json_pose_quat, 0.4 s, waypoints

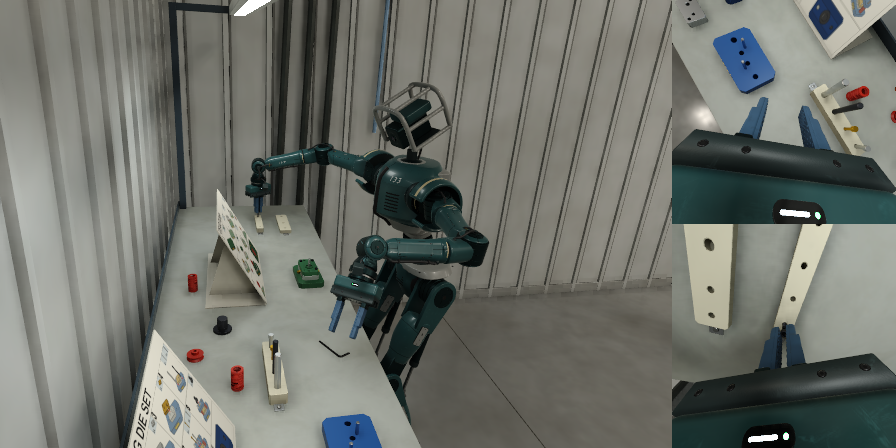R 442 -608 57, 0 0 -100, 94 34 0, 8. L 541 613 179, 48 41 -77, 63 -78 -2, 44. Base. Camera 968 1523 817, -37 -86 -35, -92 38 6
{"right": {"position": [0.442, -0.608, 0.057], "rotation": [0.003, 0.572, 0.820, 0.000], "gripper": 0.008}, "left": {"position": [0.541, 0.613, 0.179], "rotation": [0.121, -0.888, -0.312, -0.315], "gripper": 0.044}, "base": [0.000, 0.000, 0.000]}

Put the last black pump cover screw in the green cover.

{"right": {"position": [0.444, -0.584, 0.098], "rotation": [0.003, 0.533, 0.846, 0.000], "gripper": 0.000}}
